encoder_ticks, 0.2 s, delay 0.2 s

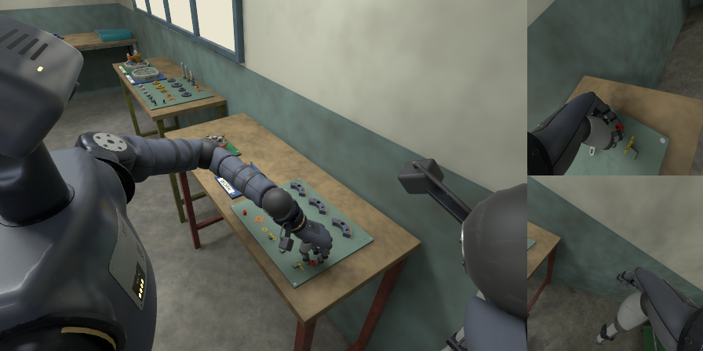R joints 100 60 -62 111 -101 98 -133, 505 -275 356, 0 0 -100, 100 0 0, 96, tips 15 -12 123, 21 106 124, 4 106 125, -13 107 122, -28 104 102. L joints 57 40 -75 114 35 -70 54, 513 92 17, 0 0 -100, -94 33 0, 2, tips 15 -33 125, 16 -56 126, 6 -44 73, -10 -40 65, -22 -39 59. Torso joints 702. Base. Camera 234 -338 672, 24 77 -60, 95 -30 0
3186,2731,1337,3312,899,3164,536,96,15,-12,123,21,106,124,4,106,125,-13,107,122,-28,104,102,2693,2507,1196,3344,2445,1249,2667,2,15,-33,125,16,-56,126,6,-44,73,-10,-40,65,-22,-39,59,702,0,0,2048

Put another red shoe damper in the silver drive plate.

3186,2731,1337,3311,899,3164,536,96,15,-12,123,21,106,124,4,106,125,-13,107,122,-28,104,102,2703,2508,1203,3352,2458,1237,2665,0,15,-37,124,17,-51,124,6,-44,70,-10,-40,62,-22,-40,56,702,0,0,2048
